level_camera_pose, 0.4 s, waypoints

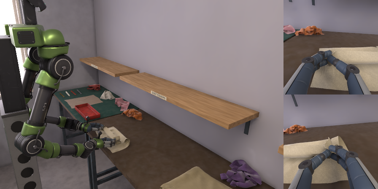R -189 782 1297, 80 23 56, 58 0 -82, 0, tips 0 -8 146, 12 3 147, -12 5 147. L -300 784 1494, 88 22 42, 43 0 -90, 0, tips 0 0 144, 12 -6 147, -12 -14 143. Base. Camera 1607, 0 33 94, 100 0 0
R453696574580523556558500418000t500500500i500500500m500500500 L425696623588522542543500410000t500500500i500500500m500500500 B500500500

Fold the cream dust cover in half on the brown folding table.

R451697572580520556558499418000t500526485i500478488m500480489 L422697623588520542543500410000t500480488i500523488m500505498
